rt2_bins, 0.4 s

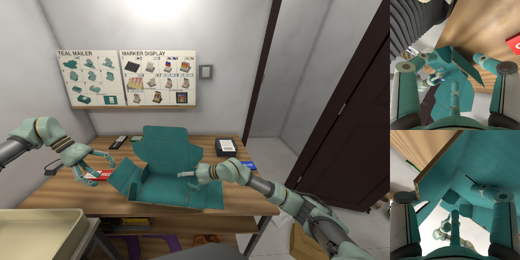R 545 -67 49, 49 69 -54, -87 47 -19, 69, tips 0 -43 145, 37 21 146, -37 22 146. L 544 275 145, -17 -52 -84, 51 68 -52, 78, tips 0 48 147, 41 -24 146, -41 -23 147. Base. Head -12 30. Camera 112 -18 562, 84 -18 -51, -21 -98 0

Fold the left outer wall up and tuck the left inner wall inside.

0 128 128 128 128 128 128 102 128 128 128 127 128 129 128 128 128 114 152 83 120 120 156 114 128 128 128 128 128 128 128 128 128 128 128 128 128 128
